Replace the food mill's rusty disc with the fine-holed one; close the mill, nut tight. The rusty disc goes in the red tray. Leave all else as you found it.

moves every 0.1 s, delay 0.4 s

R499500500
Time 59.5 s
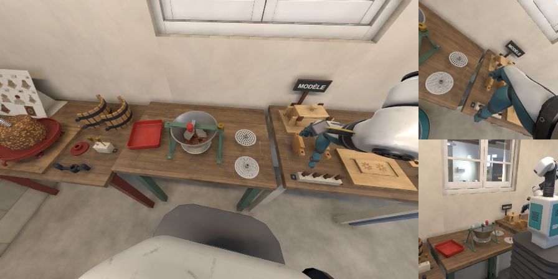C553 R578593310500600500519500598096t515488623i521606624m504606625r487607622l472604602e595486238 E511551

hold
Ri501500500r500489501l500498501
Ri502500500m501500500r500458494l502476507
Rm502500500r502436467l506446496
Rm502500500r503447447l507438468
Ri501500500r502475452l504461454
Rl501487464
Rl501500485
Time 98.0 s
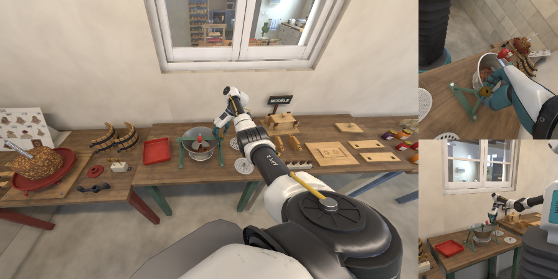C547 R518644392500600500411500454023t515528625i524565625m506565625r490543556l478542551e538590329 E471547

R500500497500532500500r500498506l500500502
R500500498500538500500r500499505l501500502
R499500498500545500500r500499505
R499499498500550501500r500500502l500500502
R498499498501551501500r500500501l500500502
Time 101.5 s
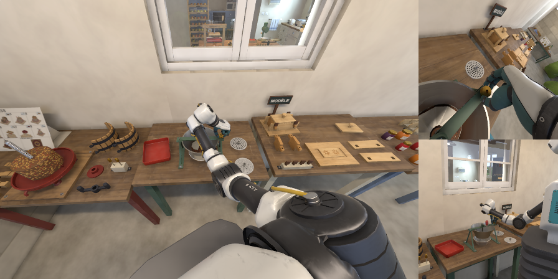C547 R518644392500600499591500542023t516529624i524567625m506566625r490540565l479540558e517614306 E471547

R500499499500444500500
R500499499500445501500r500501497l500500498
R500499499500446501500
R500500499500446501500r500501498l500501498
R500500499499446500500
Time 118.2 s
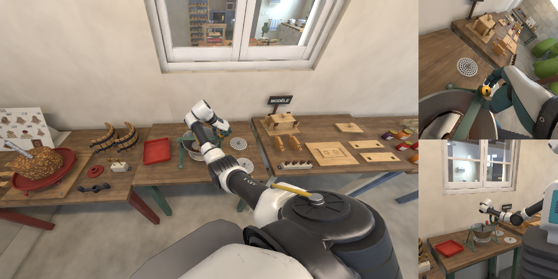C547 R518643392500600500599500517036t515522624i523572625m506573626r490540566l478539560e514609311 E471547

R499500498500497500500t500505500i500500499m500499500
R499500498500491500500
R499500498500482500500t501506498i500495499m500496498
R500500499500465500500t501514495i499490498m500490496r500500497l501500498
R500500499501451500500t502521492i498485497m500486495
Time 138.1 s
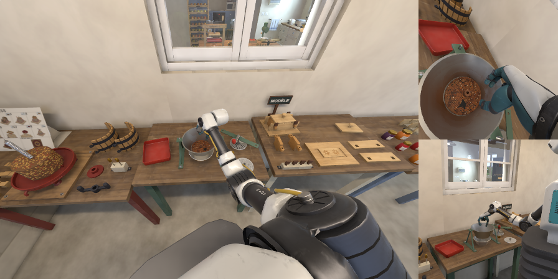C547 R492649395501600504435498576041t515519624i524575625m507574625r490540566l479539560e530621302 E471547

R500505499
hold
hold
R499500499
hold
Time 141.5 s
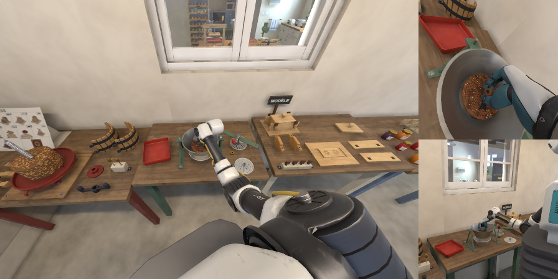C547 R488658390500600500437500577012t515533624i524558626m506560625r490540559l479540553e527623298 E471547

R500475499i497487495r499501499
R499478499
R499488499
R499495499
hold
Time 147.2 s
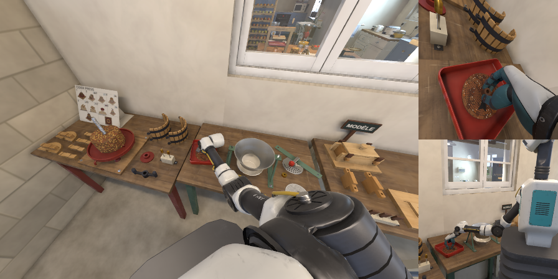C547 R492685393500600500444500583011t515533624i523558626m506559625r490543556l478542551e527623298 E471547

R500498499t500486500i500516500m500515500r500500504l500499504
R500491499t500490500i500511500m500511500r500499504l500499503
R500482499t500496500m500505500r500497504l501499505
R500471499r500498504
R499464499r500498504l500500503
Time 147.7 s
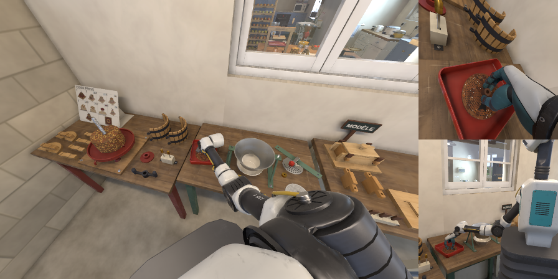C547 R492685393500600500444500583021t515528624i524563626m506564625r490543556l478541551e527623298 E471547

R499457499r500500502l500500502
R499453499r500500502
R500451499r500500502
R500452500l501500501
R499457500
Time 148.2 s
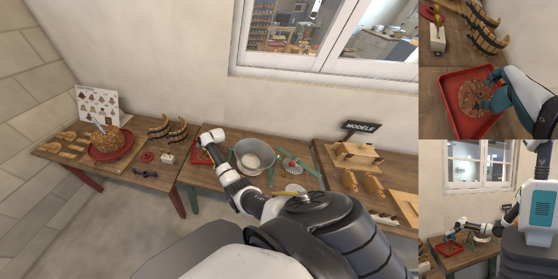C547 R492673393500600501444499583041t515519624i524574626m506575625r490540563l478540557e529624297 E471547

R499462499
R499468499l500499501
R499473499
R499478499
R499480499r500501500
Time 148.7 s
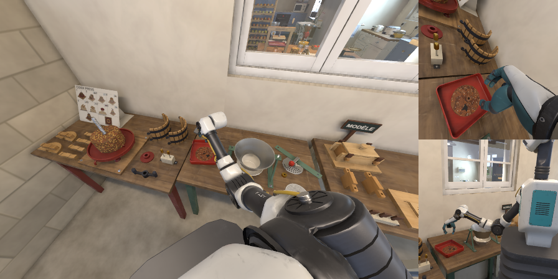C547 R492649393500600501444499583041t515519624i524574626m506575625r490540566l479540559e529622301 E471547

R500488499
hold
hold
hold
R499500499 B498499498
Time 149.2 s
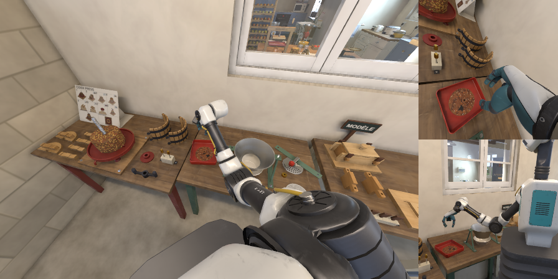C547 R492635393500600500444500583041t515519624i524574626m506575625r490540566l478539560e529619304 E471547

B493495492
B485490484
B477484477
B470480470
B465478465
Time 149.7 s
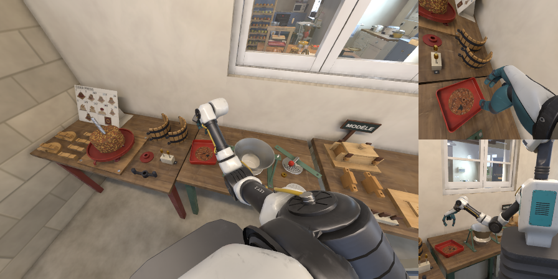C547 R493634393500600500444500583041t515519624i524574626m506575625r490540566l478539560e529618305 E471547

B462476461
B461475460
B462476461
B465478464
B469480468
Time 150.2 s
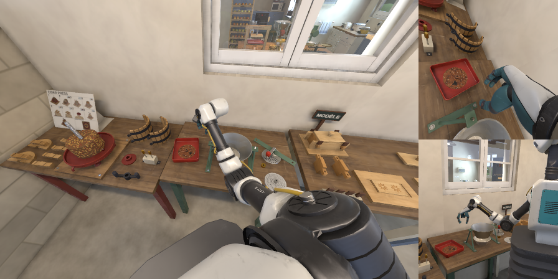C547 R493634392500600500444500583041t515519624i524574626m506575625r490540566l478539560e529619304 E471547

B474483474
B481487481
B489493489
hold
hold
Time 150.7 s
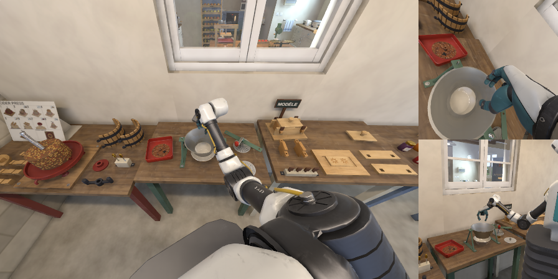C547 R492633393500600500444500583041t515519624i524574626m506575625r490540566l478539560e526618306 E471547

hold
hold
hold
hold
hold
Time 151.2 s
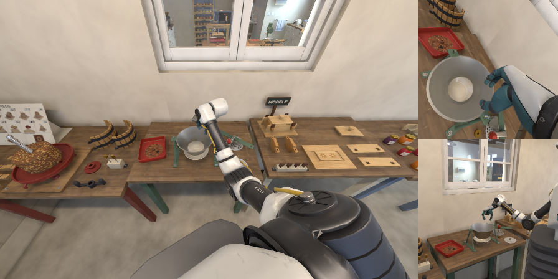C547 R492634393500600500444500583041t515519624i524574626m506575625r490540566l478539560e529619305 E471547

hold
R511502493500504500500
R525505487500509500500
R536507480500512500500
R539507477500512500500
R542509474500509500500
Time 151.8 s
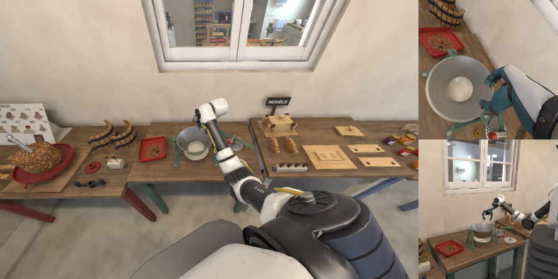C547 R492634393500600500444500583041t515519624i524574626m506575625r490540566l478539560e528618305 E471547

R542511473500505500500
R540517476500501500500
R539525481499499500500
R539529484499502500500
R539530485500507500500
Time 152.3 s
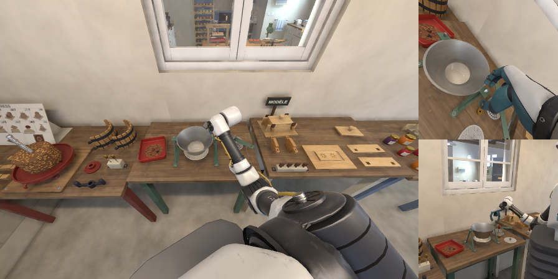C547 R511637383500600501460499592041t515519624i524574626m506575625r490540566l478539560e548625295 E471547

R538531485500511500500
R536531486500511500500
R530533489
R522535491500500499500
R513532495500495499500
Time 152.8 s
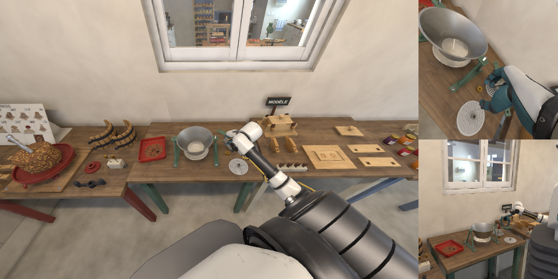C547 R532650373500600500465500594041t515519624i524574626m506575625r490540566l478539560e581619282 E471547

R507529498500491500500
R502524500500490500500
R500519501500491500500
R499513501500494500500
R499508500
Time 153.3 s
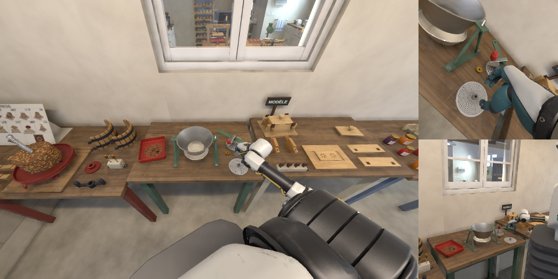C547 R546666368500600500472500596041t515519624i524574626m506575625r490540566l478539560e591614274 E471547

R499505499
hold
hold
R500500500
hold
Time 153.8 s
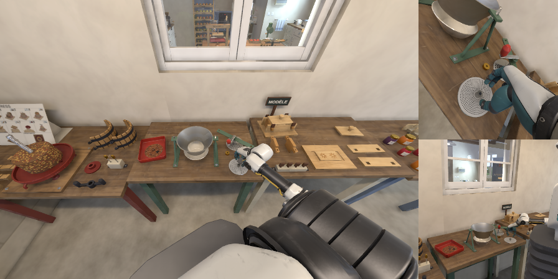C547 R547676368500600500459500591041t515519624i524574626m506575625r490540566l478539560e589616273 E471547

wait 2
R499508500t500505500i500494500m500495500
R499515501
R498517501t500505500i500494500m500495500
R498515501t500504500i500494500m500495500
R499512499t500504500i500494500m500495500
R499508499t500504500i500494500m500495500
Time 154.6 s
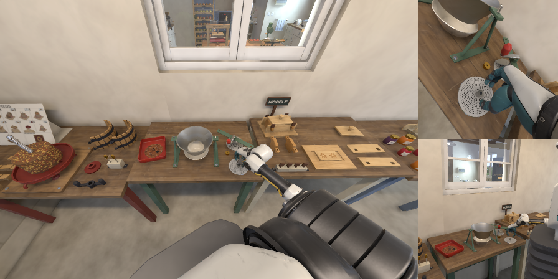C547 R547678368500600500459500591039t515520624i524574626m506574625r490540566l478539560e588617273 E471547

R499504500t500504500i500494500m500495500
R499502500t500504500i500494500m500495500
Rt500504500i500494500m500495500
Rt500505500i500498500m500495500
Rt500499500i500499499m500495500
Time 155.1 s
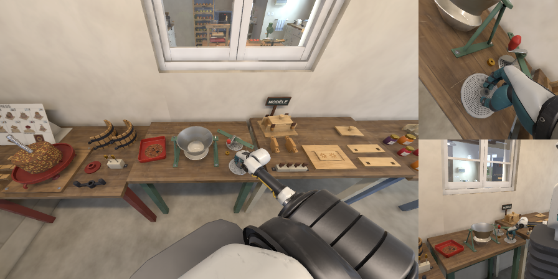C547 R547685368500600500459500591023t515527624i524563626m506565625r490540566l478539560e583621272 E471547

Rt500502500i499496499m500499500
Rt501511497i498491498m500496498r500500499l500501499
Rt502522493i498488496m500493495r500500497l501500497
Rt503525491i498488495m499491495
Ri498487495m499490495r500500497l501501497
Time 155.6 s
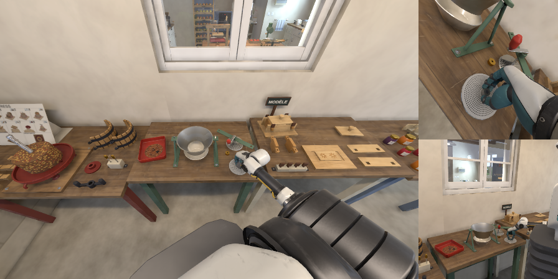C547 R547686369500600500459500591015t515530625i524559626m506559626r490540566l478539560e582621272 E471547

Rt503524492i497487495r500500497l501501497
Ri496486495
R499498500r500500497l500500498
R498490500500499499500
R497480500500497499500t504523491i497485494r500501497l500500498
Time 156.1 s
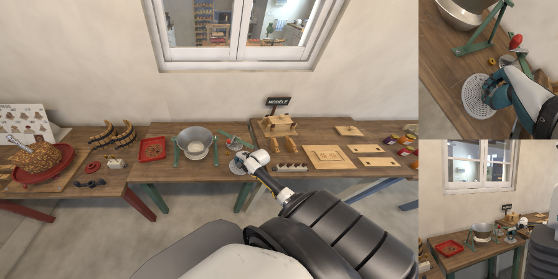C547 R547686368500600500459500591011t514532624i525557626m506557625r490540563l479539557e582621272 E471547

R493469500500493500500
R488461499500489500500t504524490i497484493m500490495r500501498l500501498
R482455499500488500500t504525490i496483493m500489495r500501498
R477452499500489500500
R472452499500491500500r499501499l500501499
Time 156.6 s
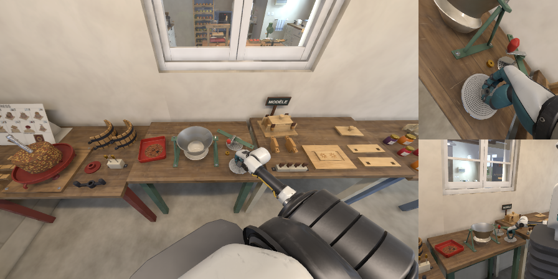C547 R547683369500600500458500591010t514532624i524558626m505557625r490540560l479540554e585620273 E471547

R469455500500493500500
R465459502499494500500
R461462506499494500500
R457467510500494500500
R454472513500494500500
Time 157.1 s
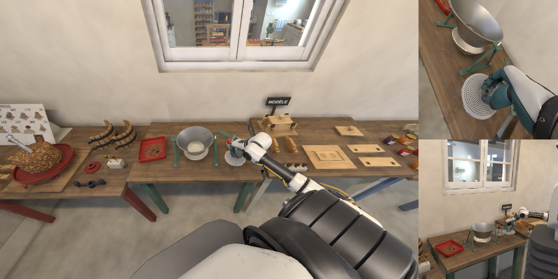C547 R538661368501600501442500582009t514533624i527557626m505557625r490542557l478541552e593610280 E471547

R452478517500493501500
R452485521500491500500
R452494524500490500500
R452502526500490500500
R455512526501490500500t505525490i494483493r500501499
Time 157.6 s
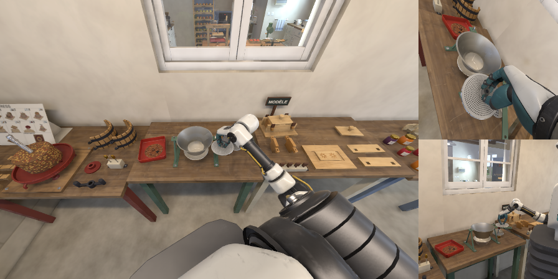C547 R516640372501600500432500574009t514533624i527556626m505557625r490542556l478542551e570621291 E471547

R460521524501490500500
R468531519501491500500
R476535514501494500500
R485535508501497500500
R491531504501498500500
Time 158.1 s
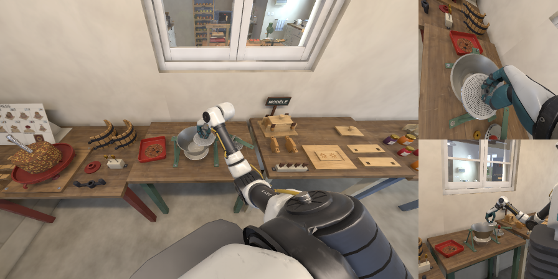C547 R492638385500600500420500560009t514533624i527557626m505557625r490542556l478542551e535620303 E471547

R495526501t505525490i493482492
R497519499
R499513499
R500509499i499482493m501491496
R500505499
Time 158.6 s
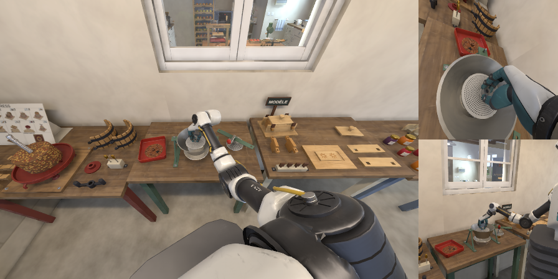C547 R480655392501600500414501551009t515533624i527557626m505557625r490543556l478542551e523616306 E471547

Rt498526490i499480492m501494497
hold
hold
Rt502525490i494480491m499491495
hold
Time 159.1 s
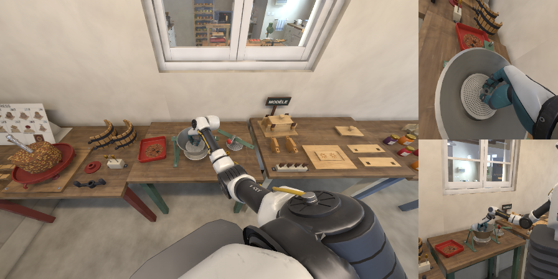C547 R479662392501600500414500551010t519532624i523559627m506555625r490543556l478542551e523616306 E471547

hold
Ri500481492
R500500499
R501503499t500526490i501482493
R501506500
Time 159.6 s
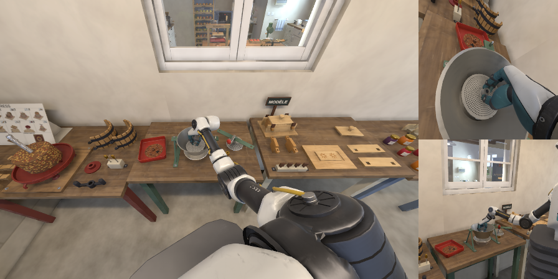C547 R479662392501600500414500551011t515532624i520559626m506557625r490543556l478542551e523617306 E471547

R501507500
R500506500
R500505499
R500503499
R500502499
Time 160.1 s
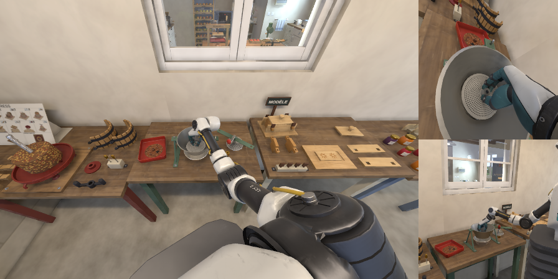C547 R479663392501600500414500551011t516532624i524557626m506558625r490543556l478542551e523617306 E471547

hold
R500501499500500500500
hold
hold
Rt501513496i498492497m500495498
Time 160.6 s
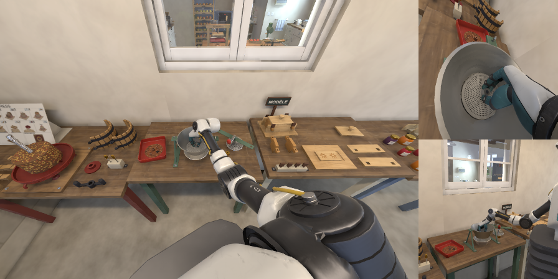C547 R480666392500600500414500551011t514532624i525557626m507558625r490543556l478542551e523617306 E471547

Rt500499500i500499500m500499500
R499501499500499500500t500498500i500502500m500502500
Rt500496500i500504500m500504500
Rt500491500i500514500m500511500r500499502l500499501
R500498499t501483499i501521498m500520499r501497503l500500503
R499488499t501489500i500524498m500515500r500498506l501498505
R500477500500501500500i498512499r500499504l501499503
R507465501502504499500i498501500r500500503l501498504
R515458502504507499500t500501500i499495501r500501504
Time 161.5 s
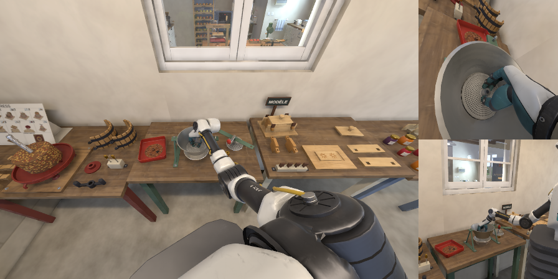C547 R480666392500600500414500550021t514527624i525561626m507563625r490543556l478542551e523616306 E471547

R525456504505508499500l501499503
R533458507505507499500r500500502l500500502
R541465509505506499500r500500502
R546475511505505499500r500499501l500500501
R550487512505505498500
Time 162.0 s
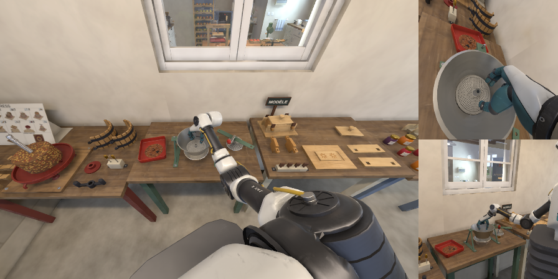C547 R483653393501600503417499555048t515516624i523579625m507578625r490540562l479539557e526618305 E471547

R552498511505506498500
R552508510505507498500
R551516510505508498500
R546523509505508498500
R541526508505509498500
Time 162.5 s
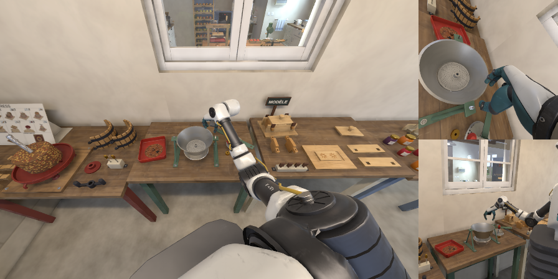C547 R506637399504599513423495564046t515516624i524577625m507578625r490540566l479539559e544617308 E471547

R533525507505510498500
R526523506505510498500
R517519504504510498500
R510516502503511498500
R504512501502509498500
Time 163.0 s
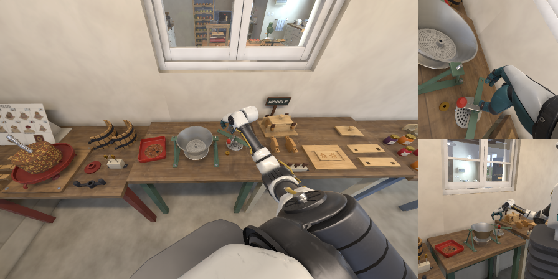C547 R531646405509597520433491574046t515516624i524577625m507578625r490540566l479539559e563616303 E471547

R501509500502506498500
R499505500501503499500
hold
hold
R500500499
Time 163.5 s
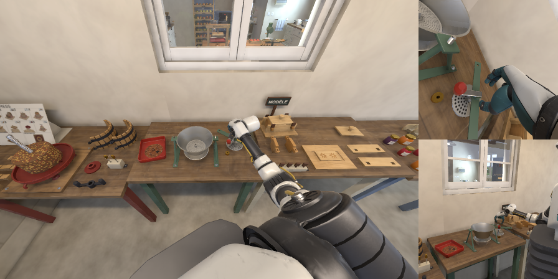C547 R541655408517596524447488584046t515516624i524577625m507578625r490540566l479539559e563619299 E471547

hold
R499500499
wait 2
R500503499501501500500t500505500i500495500m500495500
R500508499502501499500
R500513499502502498500i500495500
R500514500t500504500i500495500m500495500
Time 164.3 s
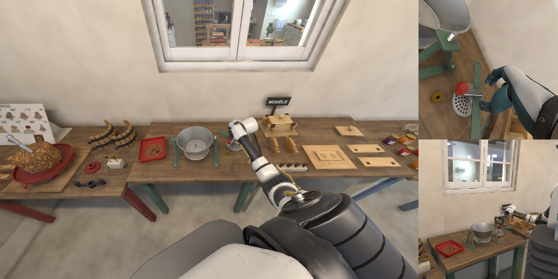C547 R541657408518595524450488586046t515516624i524577625m507578625r490540566l479539559e562619299 E471547

R501513502501501499500i500495500m500495500
R501512502t500503500i500495500m500495500
R501510501t500504500i500495500m500495500
R501506501i500495500m500495500
Rt500504500i500495500m500495500
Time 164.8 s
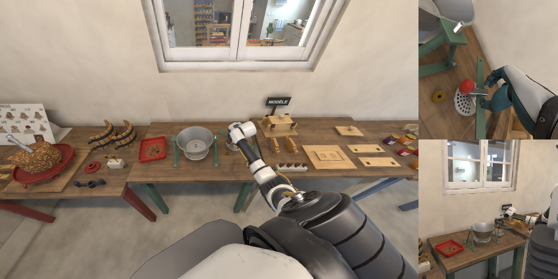C547 R542662408520595526451487586034t515522624i524570625m507571625r490540566l479539559e560621297 E471547

R500501500t500504500i500499500m499500500
R500501499t500504500
Rt499500500i500499500m500499500
Rt500509498i499493498m500494498r500500499l500500499
Rt501516495i498488497m500489497r500500497l501500497
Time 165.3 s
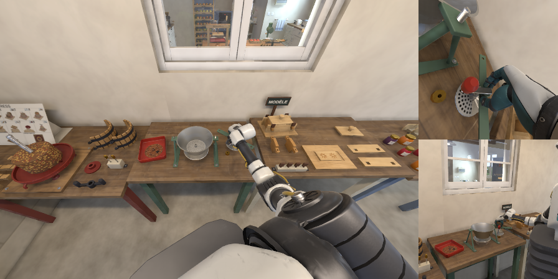C547 R542666409520594526452487586024t515526624i524564626m507565625r490540566l479539559e558621298 E471547

Rt502520493i498488496m499489495
Rt502521493m499489496r500500497
Ri499489496r500500497l501500497
Rt502521493i499488496m500489496
Rt502522492r500500497
Rt502523492r500500497l500500498
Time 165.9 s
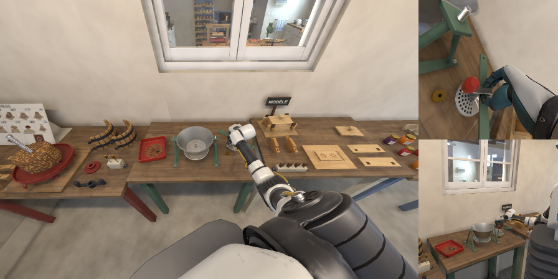C547 R542666409520594526452487586019t515529624i523562625m506564625r490540564l479539558e558621298 E471547

Ri497488496m500488495
Rt502524492r500501498l500501498
Rt502524491
Rt503525491i498487496m499487495r499501499l500501499
Rr499501499l500501499
R500499500t503526490i497486495m500486494
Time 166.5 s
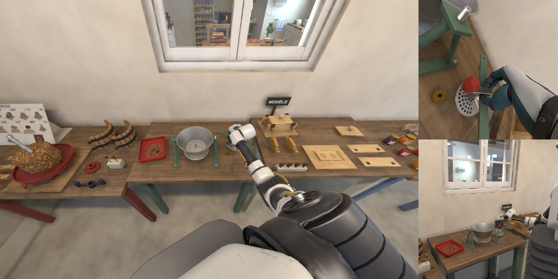C547 R542666409520594526452487586018t515530624i525561625m506563625r490540559l479539553e558621298 E471547

R502498503496500503500t503527490r500501499l500501499
R505497507491500506500t503528489r500501499
R507495510488500508500l500501499
R508494511486500509500
R508492511486500510500
R506489509488500509500
R502480505
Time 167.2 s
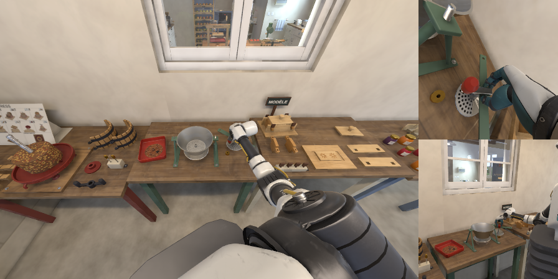C547 R543666411516597520452490587018t515530624i524561625m507563625r490542556l478541551e558619302 E471547

R499471500498501502500
R494462498500503500500
R487457496500503500500
R475456494500500501500
R466459493500497501500
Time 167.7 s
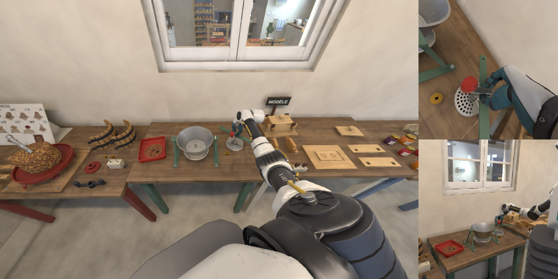C547 R546660414501600499453501588018t515530624i524561625m507563625r490542556l478542551e556607315 E471547

R459463492500493501500
R456465490500490501500
R455468489499489501500
R455470489499488501500
R454470488500487502500
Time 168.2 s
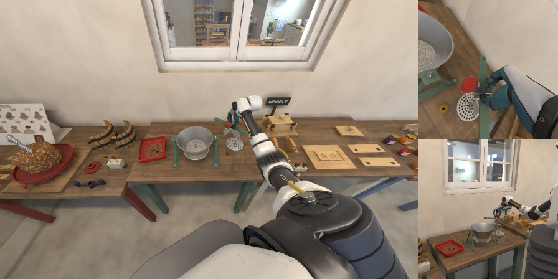C547 R534639412500600499452501588018t515530624i523561625m507563625r490542556l478542551e557607314 E471547

R454471486500486502500
R453476483499485501500
R452482481499485501500
R453495478499485501500
R457509476499484502500
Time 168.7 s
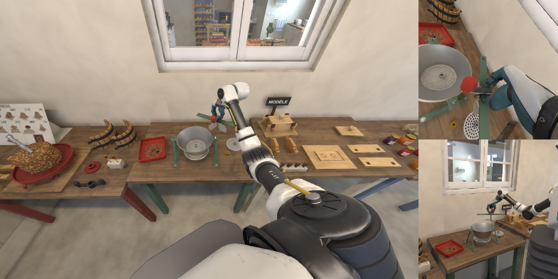C547 R511623407499600499434500575018t515530624i523561625m507563625r490542556l478542551e544605318 E471547

R464521478499485502500
R473528482500488501500
R482529487500489501500
R489526491499490501500
R495519495499494501500
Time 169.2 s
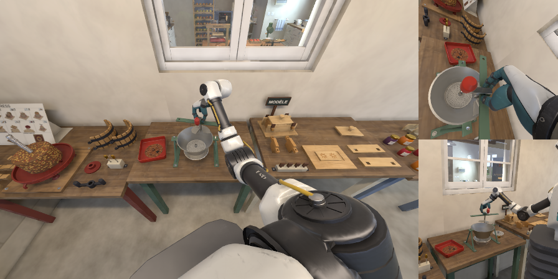C547 R487621396497600497416499554018t515530624i523561625m507563625r490542556l478542551e529605318 E471547

R498515498
R499509499
R499505498
R500501498
R500500499
